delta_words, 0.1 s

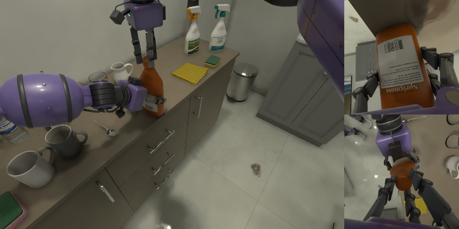R -79 283 517, 0 100 0, -47 0 88, 28. L -78 450 526, 48 56 68, -81 -1 58, 94. Camera 1318, 0 73 68, 100 0 0

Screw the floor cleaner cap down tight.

R left 1 down 2 cw 27 close 5 L away 1 tipaway 0 close 10
